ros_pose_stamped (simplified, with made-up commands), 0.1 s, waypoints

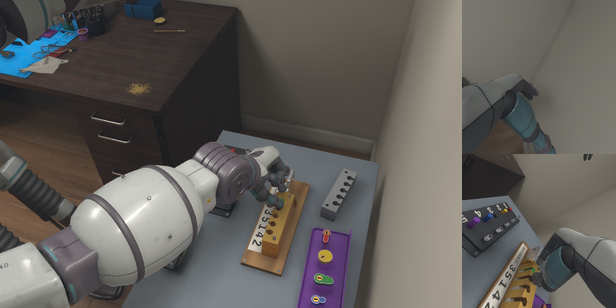R 781 36 932, 42 10 -90, 1 99 11, 9, tips 21 37 153, 24 79 155, 9 54 86. L 614 532 1296, 78 -27 -57, -23 -96 14, 119, tips 21 13 152, 30 -130 154, 6 -130 154. Camera 884 -542 1642, -24 67 -71, 96 28 -6
right_pose: {position: {x: 0.7812, y: 0.0355, z: 0.9318}, orientation: {x: 0.019, y: 0.975, z: 0.053, w: 0.215}}
right_gripper: {position: 0.0093}
right_thumb: {thumb_x: 0.0208, thumb_y: 0.0369, thumb_z: 0.1528}
right_index: {index_x: 0.0236, index_y: 0.0787, index_z: 0.1548}
right_middle: {middle_x: 0.0088, middle_y: 0.0545, middle_z: 0.0855}
left_pose: {position: {x: 0.6136, y: 0.5316, z: 1.2965}, orientation: {x: 0.883, y: -0.071, z: 0.450, w: 0.115}}
left_gripper: {position: 0.1190}
left_thumb: {thumb_x: 0.0214, thumb_y: 0.0135, thumb_z: 0.1519}
left_index: {index_x: 0.0299, index_y: -0.1296, index_z: 0.1536}
left_middle: {middle_x: 0.0058, middle_y: -0.1301, middle_z: 0.1545}

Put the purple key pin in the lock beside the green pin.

right_pose: {position: {x: 0.7771, y: 0.0357, z: 0.9411}, orientation: {x: 0.020, y: 0.975, z: 0.052, w: 0.216}}
right_gripper: {position: 0.0094}
right_thumb: {thumb_x: 0.0209, thumb_y: 0.0366, thumb_z: 0.1529}
right_index: {index_x: 0.0233, index_y: 0.0782, index_z: 0.1548}
right_middle: {middle_x: 0.0088, middle_y: 0.0543, middle_z: 0.0909}
left_pose: {position: {x: 0.6134, y: 0.5316, z: 1.2970}, orientation: {x: 0.883, y: -0.070, z: 0.449, w: 0.115}}
